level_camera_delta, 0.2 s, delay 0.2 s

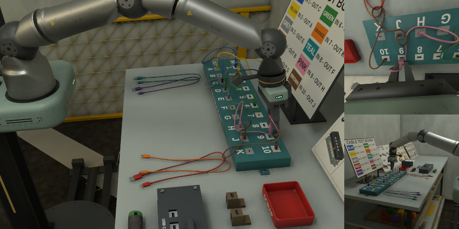R 243 582 810, 11 99 -10, -6 10 99, 14. Camera 656, -3 55 83, 100 5 0

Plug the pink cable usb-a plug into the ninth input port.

R500504500500500500490
